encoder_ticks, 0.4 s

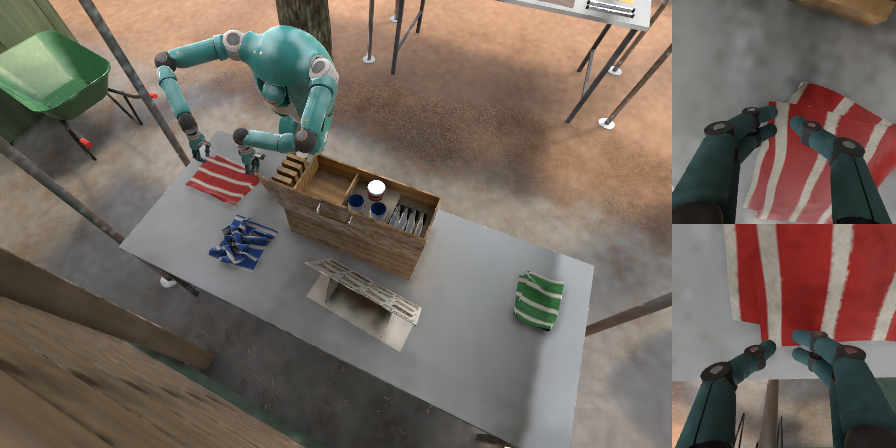R joints 92 69 -87 105 84 -68 52, 483 -245 35, 2 0 -100, 100 10 2, 17, tips 0 -18 145, 12 17 147, -12 16 147. L joints 92 38 -78 101 -104 81 96, 441 25 35, 0 -2 -100, 97 23 0, 13, tips 0 15 145, 12 -15 146, -12 -15 147. Torso joints 426. Base. Camera 1166 930 1382, -42 -26 -87, -48 88 -3
3091,2834,1059,3237,3004,1276,2638,17,0,-18,145,12,17,147,-12,16,147,3091,2483,1164,3194,869,2973,3140,13,0,15,145,12,-15,146,-12,-15,147,426,0,0,2048

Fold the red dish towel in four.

3073,2821,1054,3226,2992,1289,2639,18,0,-18,145,12,17,147,-12,17,147,3076,2475,1154,3184,852,2961,3140,14,0,16,145,12,-15,146,-12,-15,147,426,0,0,2048
